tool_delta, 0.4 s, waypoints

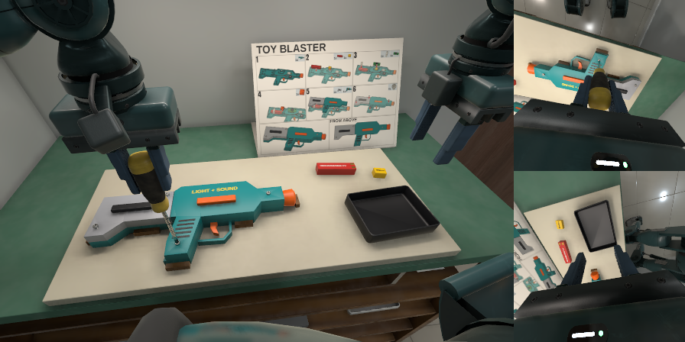R 277 237 316, 1 100 0, 12 0 -99, 52. L -144 237 233, 1 100 0, -99 1 -15, 29. Base. Head -19 43. Camera 460, 0 68 73, 100 0 0

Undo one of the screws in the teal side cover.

R500500500 L500500504500499387472 B500500500
